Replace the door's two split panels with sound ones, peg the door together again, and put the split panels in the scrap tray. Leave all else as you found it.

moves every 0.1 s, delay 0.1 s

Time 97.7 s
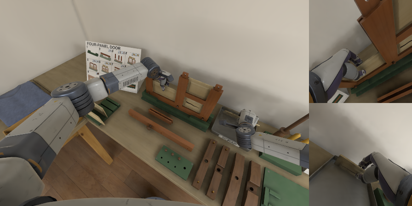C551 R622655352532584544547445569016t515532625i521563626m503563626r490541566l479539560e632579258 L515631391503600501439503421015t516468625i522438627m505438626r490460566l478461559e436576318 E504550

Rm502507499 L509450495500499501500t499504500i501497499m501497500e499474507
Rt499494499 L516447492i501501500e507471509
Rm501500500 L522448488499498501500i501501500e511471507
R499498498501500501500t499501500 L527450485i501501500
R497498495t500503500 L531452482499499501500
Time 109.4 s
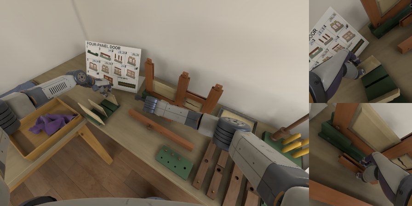C551 R509659365501600500557499582018t516535626i522569628m503568629r490541566l479539560e564598299 L427646390501600501441502420005t515464625i519444625m504445626r490460566l478461559e388574297 E504550

R501444505e507478512 L500509500
R502444508e505476513 L500507500
R502443511e503475513 L500506500
R503444513e501473513 L500503500
R503444515e499472512
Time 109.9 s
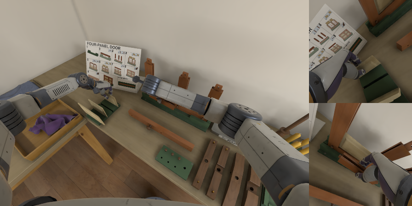C551 R510631368501600500557499582018t516535626i522569628m503568629r490541566l479539560e568587306 L427650390500600501439501421005t515464625i519444625m504445626r490460566l478461559e390577297 E504550

R503445517500499500500e497470512
R504447519
R505447522 L500500500
R506449524
R506451525
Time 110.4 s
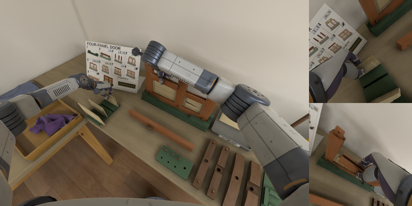C551 R512604377501600500556500583018t516535626i522569628m503568629r490541566l479539560e566572311 L427651390500600501439501421005t515464625i519444625m504445626r490460566l478461559e390577298 E504550

R505457525
R504468525500500499500
R503481524
R502496517
R502506510
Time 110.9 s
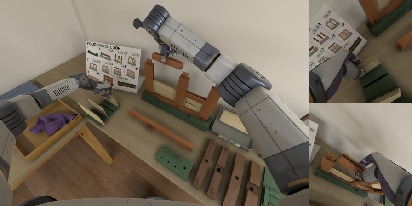C551 R514585390501600499556500583018t516535626i522569628m503568629r490541566l479539560e559559315 L427651390500600501439501421005t515464625i519444625m504445626r490460566l478461559e390577298 E504550

R501510504
R500508501e503502499
R500504500
hold
hold
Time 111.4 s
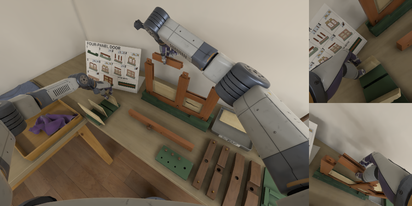C551 R515588393502600500556499583018t516535625i522569628m503568629r490541566l479539560e558558315 L427651390500600501439501421005t515464625i519444625m504445626r490460566l478461559e390577297 E504550

R499501498502498499500 L500499500t499495499i501503499m501507497
R499503496504497498500 L500498500t499498500i501501500m500503499
R499507494505496497500 L500496500t500501500i500499500m500499500
R500511495503497497500 L500493500t500501499i499497500m499496500
R500515497500498496500 L500486500t500503499i499495500m499494500
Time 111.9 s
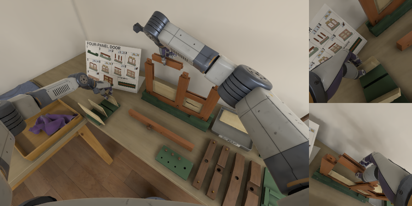C551 R515589391504600504553494585018t516535625i522569628m503568629r490541566l479539560e561561314 L427650390500600501439501421008t515467626i520443626m504445626r490460566l478461559e390576297 E504550

R500516499499500496500 L500479500t500512499i500486500m500486500
R499514500499500498500 L499472498t500510499i502490500m502489500
R499510500 L496469495500499500500t500506500i503493500
R499506501 L490470485t500501500i503499500
R498504501 L482473475500498500500i502500500m501500500e473480477
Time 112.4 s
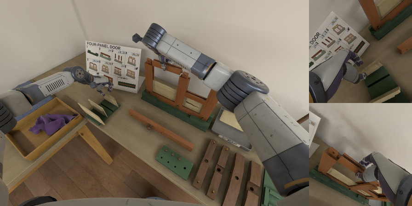C551 R515596391508600504551492586018t516535625i522569628m503568629r490541566l479539560e561564314 L427639389500600501439501420031t515477625i521431626m505431626r490460566l478461559e386571296 E504550

R498503500501500501500 L475482464
R499503499501500502500 L471491458500498499500t500499500i501500500
R501505499502500502500 L470503456499498499500
R501507499502500502500 L471510458499498500500
R502508500 L475518463499498500500
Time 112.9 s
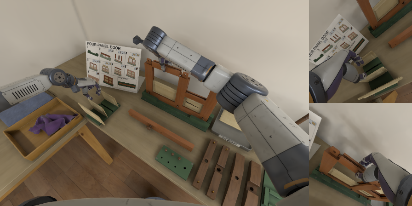C551 R514598391506600505551492585018t516535625i522569628m503568629r490541566l479539560e562566314 L415631372500600502442502418030t515476625i523431626m506431626r490460566l478461559e371564279 E504550

R501507500500500501500 L481523471
R500504500 L489528483
L495530494500499500500
L499529500
L500525500
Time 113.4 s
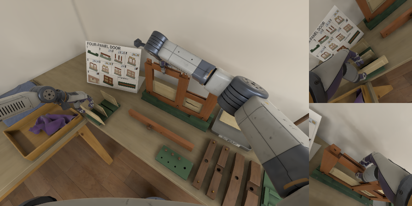C551 R514601391505600506551492585018t516535625i522569628m503568629r490541566l479539560e563568313 L407643360501600501444501417030t515476625i524431626m506431626r490460566l478461559e367564269 E504550

L500517500
L500509500
L500504500
L500501500
hold
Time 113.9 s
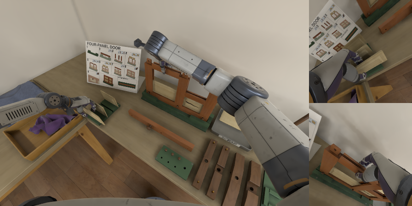C551 R514601391505600506551492585018t516535625i522569628m503568629r490541566l479539560e563568313 L406651360500600501444501417030t515476625i524431626m506431626r490460566l478461559e368567271 E504550

hold
hold
Lt501491500i497507500m498507500
Lt502483499i498507500m498508500
Li499507500m498509500
Li500508499m500510498
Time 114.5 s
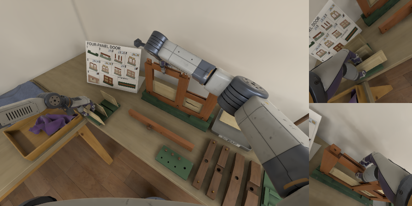C551 R514601391505600506551492585018t516535625i522569628m503568629r490541566l479539560e563568313 L406651360500600501444501417012t516464625i521437626m504437626r490460566l478461559e368567271 E504550

Lt500496499i499508499m500510498
Lt499494498i499508499m500511497
Lt499489497i499508499m500511496
Lt500483495i500509498m501513494
Lt500478492i500509497
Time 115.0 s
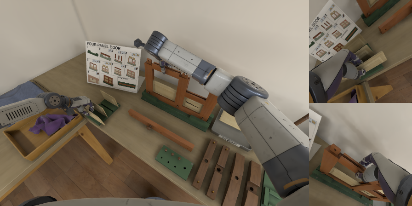C551 R514601391505600506551492585018t516535625i522569628m503568629r490541566l479539560e563568313 L406651360500600501444501417006t516465625i521443626m503444626r490460566l478461559e368567271 E504550

Lt501475491
Lt500473490
hold
hold
R500511500
R500524500
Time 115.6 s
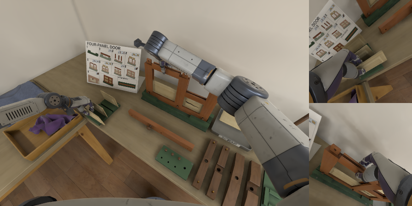C551 R514601391505600506551492585018t516535625i522569628m503568629r490541566l479539560e563568313 L406651360500600501444501417005t516463625i522443626m503443626r490460566l478461559e368567271 E504550

R500537500e500516496
R500541501e500517495 Le500497502
R501540500e499517495
R500532500e498514495
R500522500
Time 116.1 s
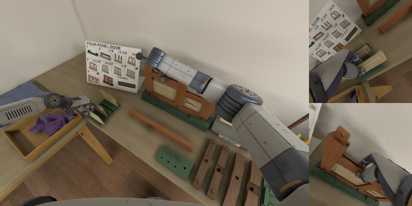C551 R515618391505600506551492585018t516535625i522569628m503568629r490541566l479539560e562575311 L406651360500600501444501417005t516463625i522443626m503443626r490460566l478461559e368566271 E504550

R500516500
R500510500
R500507500
hold
hold
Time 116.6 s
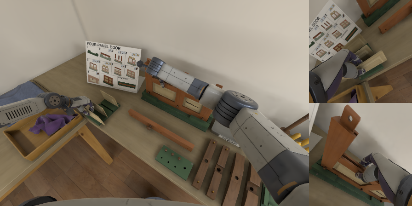C551 R515626391505600506551492585018t516535625i522569628m503568629r490541566l479539560e561579310 L406651360500600501444501417005t516463625i522443626m503443626r490460566l478461559e368566271 E504550

hold
R500500500t498502499i500495499m500493498
R500499500t500499500i500499500m500499500
R500496500t500498500i499502500m500502500
R500492500t500498500i499505500m500505500
R500483500t500492499i499508498m500508498
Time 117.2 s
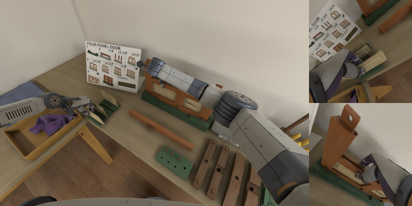C551 R514626391505600506551492585022t516532626i522569628m503569630r490541566l479539560e561579310 L406651360500600501444501417005t516463625i522443626m503443626r490460566l478461559e368566271 E504550

R501474499t499484499i501511498m501512497
R504461498500500501500t499487499i502505498m502505497
R509452496499501501500t499493499i502500499m503500498e514478505
R518449490499501501500e523478504
R528454485499501501500i501498499m501498499e532483500
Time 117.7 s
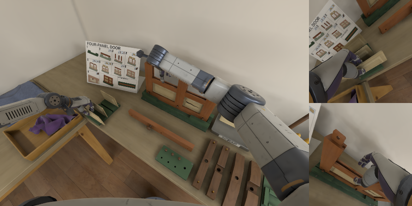C551 R516610390504600506552493585045t515518625i523578626m505578626r490541566l479539560e565573311 L406651360500600501444501417005t516463625i522443626m503443626r490460566l478461559e368566271 E504550

R537464480498501501500e539490495
R543472477498501501500i500499500e543493491
R546483473498501501500i500499500
R547493471498501501500
R543510472
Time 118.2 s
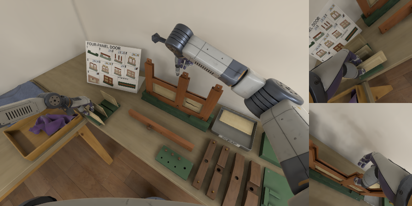C551 R534593380502600504553495584043t515518624i523576625m506576625r490541566l479539560e585568308 L406651360500600501444501417005t516463625i522443626m503443626r490460566l478461559e368566271 E504550

R536524476498501501500
R525541482497501501500
R516550489e517521482
R508552495498501501500e509520486
R504547498e504518489
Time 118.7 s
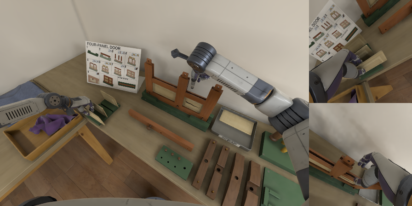C551 R550607369501600501555499584042t515518624i524575625m506576625r490541566l479539560e601577298 L406651360500600501444501417005t516463625i522443626m503443626r490460566l478461559e368566271 E504550

R501539499
R500530499
R500519499
R500510500
R500505500
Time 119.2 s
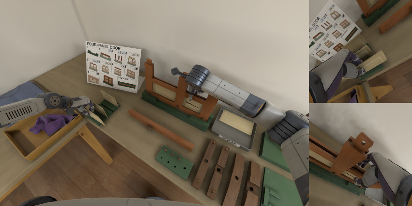C551 R551625368500600500555500583042t515518624i524575625m506576625r490541566l479539560e601584294 L406651360500600501444501417005t516463625i522443626m503443626r490460566l478461559e368566271 E504550

hold
hold
hold
Rt502514500i498493501m498492501
Rt501516501m497493502
Rt501516500i499493501m498493502
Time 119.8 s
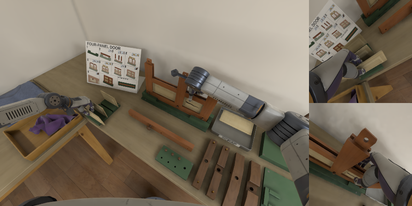C551 R551626368500600500555500583038t515521624i523574626m506574625r490541566l479539560e601585293 L406651360500600501444501417005t516463625i522443626m503443626r490460566l478461559e368566271 E504550

Rt501510500i500493501m499491500
Rt501514498i500493500m500490499
Rt502520495i499492500m500489498
Rt502524493i499489498m501488497
Rt501523493
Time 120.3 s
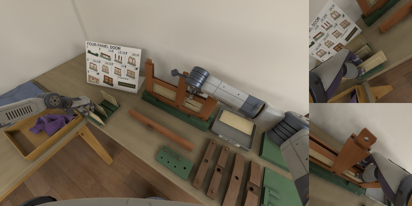C551 R551626368500600500555500583019t516533626i522567628m503567628r490541566l479539560e601585293 L406651360500600501444501417005t516463625i522443626m503443626r490460566l478461559e368566271 E504550

Rt500521493
Rt499520494
Rt498519494
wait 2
R500490500 L500490500
R500478500 L501478500
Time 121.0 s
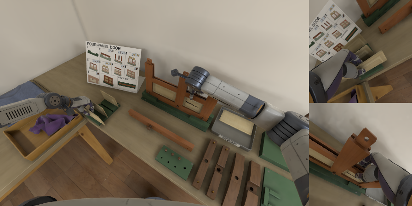C551 R551626368500600500555500583018t516533626i522567628m503566629r490541566l479539560e601585293 L406651360500600501444501417005t516463625i522443626m503443626r490460566l478461559e368566271 E504550

R500463501 L504463502
R500454500e502479509 L509455502499500500500
R500449500e502475510 L517450505
R501448500 L524451507499500501500
R501450500 L531454509
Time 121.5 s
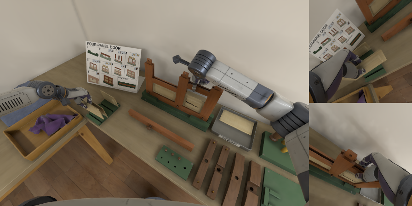C551 R551607369500600501555500583019t515533626i522567628m503567629r490541566l479539560e602576297 L410633361500600501444501417005t516462625i522442627m503443626r490460566l478461559e366561269 E504550

R500454500 L534457510
R497465497 L537459511499500500500
R492478494e496487506 L539460512
R484496489e497488505 L541462512499501501500
R477513484e498490504 L542464513e517492530
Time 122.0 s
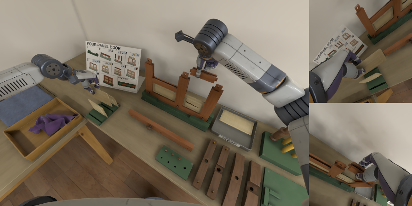C551 R550587367500600500555500583019t515533626i522567628m503567629r490541566l479539560e601568301 L427611366499600500445499417005t516462625i522442627m503443626r490460566l478461559e370558278 E504550

R473529480e496499503 L543466513499500501500e520490531
R473540480e493512501 L543467513
R474547481e490522500 L545467513499500500500
R477550483e489528498 L545468513
R481553486e490528496 L546468513
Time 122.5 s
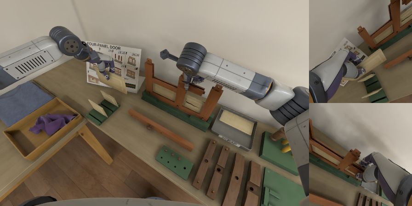C551 R537602358500600501555500583019t515533626i522567628m503567629r490541566l479539560e598570302 L449594372498600498444497417005t516462625i522442627m503443626r490460566l478461559e380554294 E504550

R486555490e492527494 L545469513499500501500
R490556492e493526493 L546470513
R492557493e494526492 L547470514
R494556496e494525491 L547471514500500501500
R496556497e493524490 L547472514
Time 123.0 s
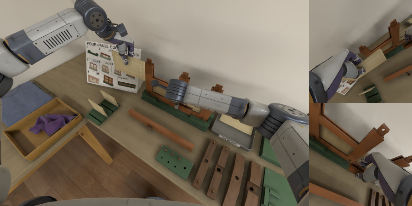C551 R530630353500600500555500583019t515533626i522567628m503567629r490541566l479539560e593583299 L472578379497600496444496417005t516462625i522442627m503443626r490460566l478461559e398546309 E504550

R497556498501500500500 L549474514
R499553498 L549477514500500500500
R499544499 L551483514499500500500
R500532500 L552491515
R500519500 L549501514500500501500
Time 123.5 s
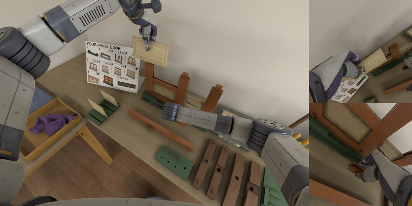C551 R529657352500600501555500583019t515533626i522567628m503567629r490541566l479539560e589595294 L497566386496600495444494417005t516462625i522442627m503443626r490460566l478461559e422539319 E504550

R500511499 L542509512
R500504500 L527516508e528502503
L513518504
L503514502
L500509500
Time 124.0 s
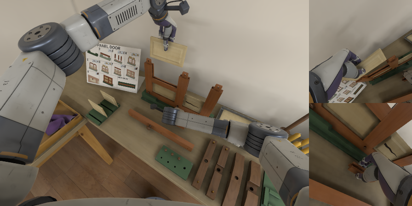C551 R528663352500600501555499583019t515533626i522567628m503567629r490541566l479539560e587598293 L514571392495600495444493417005t516462625i522441627m503443626r490460566l478461559e441538322 E504550

L500504500500500500500
hold
hold
hold
hold
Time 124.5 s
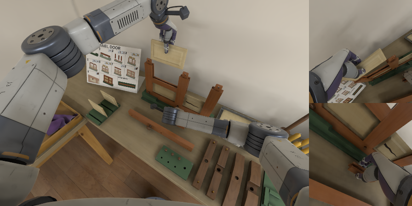C551 R529663352500600501555499583019t515533626i522567628m503567629r490541566l479539560e588597293 L515574392495600495444493417005t516462625i522441627m503443626r490460566l478461559e441540322 E504550

R498504499501501499500 L498501500501502498500
R498507498502502497500 L498502499502504497500
R498509497501502497500 L498505499502505496500
R499508498501502497500 L499507499502504497500
R499507498 L499513500
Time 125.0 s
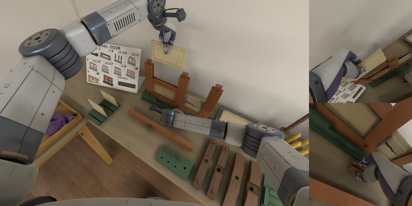C551 R528665352503600503557496582019t515533626i522567628m503567629r490541566l479539560e586599293 L515574392499600497440497420005t516462625i522441627m503443626r490460566l478461559e438542323 E504550

R499505499 L500517500500501499500
L501517500
L501514500
L500511500
L499509500
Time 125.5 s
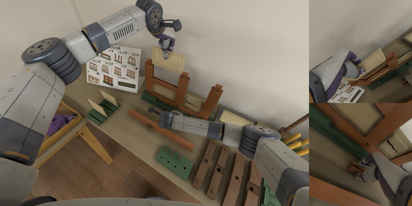C551 R528667351504600503558495582018t515533626i522566628m503567629r490541566l479539560e584600293 L515582392500600498439498421005t516462625i522441627m503443626r490460566l478461559e436547323 E504550

L500508500
L500506500
L500503500
hold
hold
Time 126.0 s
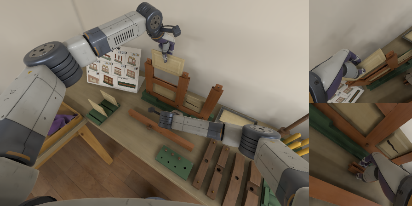C551 R528667351504600503558495582018t515533626i522566628m503567629r490541566l479539560e584600293 L515585392500600498439498421005t516462625i522441627m503443626r490460566l478461559e436549323 E504550

hold
L500510501
L501521502
L501532501500500501500e499512499
L501535501
L500532500
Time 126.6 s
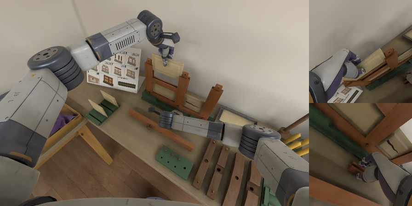C551 R528667351504600503558495582018t515533626i522566628m503567629r490541566l479539560e584600293 L515593392500600498439498421005t516462625i522441627m503443626r490460566l478461559e436552323 E504550

L500525500
L500517500
L500512500
L500508500
L500506500
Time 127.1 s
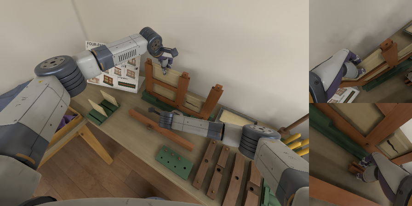C551 R528667351504600503558495582018t515533626i522566628m503567629r490541566l479539560e584600293 L515605392500600498439498421005t516462625i522441627m503443626r490460566l478461559e436558322 E504550

hold
hold
hold
R501500500t498504498i499492498m501491497 Lt497497498i499508497m501510495
R500499500t499502499i500497499m500497499 L500499500t499499499i500503499m500503498
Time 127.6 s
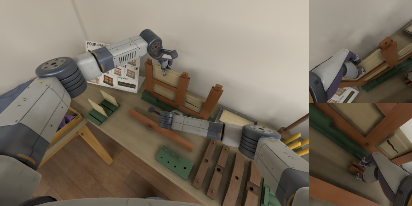C551 R528667351504600503558495582019t515533626i522566628m503567629r490541566l479539560e584600293 L515606392500600498439498421005t516462625i522441627m503443626r490460566l478461559e436559322 E504550

R500496500t500499500i500502500m500501500 L500497500t500501500i500498500m500499500
R500492500t501500500i500505500m499505500 L500492500t501500500i500495501m499495501
R500483500t501497500i499506500m499506500 L500483500t500502499i500494500m499494500
R500472500t500486498i500511498m501513497 L500475500t500514498i500487499m501485499
R502459501t500488498i501507498m502507497e510484507 L498472499t499512499i501491499m502490499
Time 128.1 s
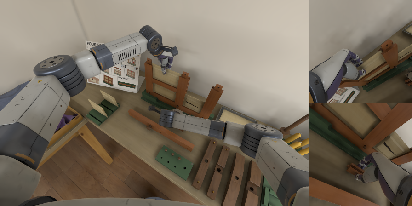C551 R528662351504600503558495582028t515528626i521571627m503571629r490541566l479539560e585599293 L515602392500600498439498421013t516466625i522437626m503439626r490460566l478461559e435557322 E504550

R505450502499500501500t500493499i502503499m503501498e514478509 L493473498t499508500m503494500
R510446504499499501500t500500499i502498499e518475508 L480479494t499501500i501500500m502500500
R515445506499499501500m501497500 L466485490500499500500i501501500e464492494
R521447509499499501500 L454496487e451498488
R526451513499499501500i500499500m500499499 L448505486500499500500e449503485
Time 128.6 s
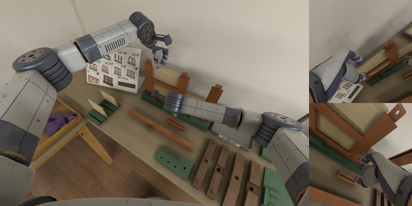C551 R533636353502600503557496582039t515520624i524574625m506574626r490541566l479539560e592589296 L505591389500600498439498421031t515476624i523430626m506430625r490460566l478461559e427552321 E504550

R531460521498499501500 L446514486500499500500e450509482
R534469528 L447517487e451510478
R532486530499499501500 L448520488e456510477
R525500527 L448521488500499500500e459511475
R515515518500500501500 L448521488e461510473
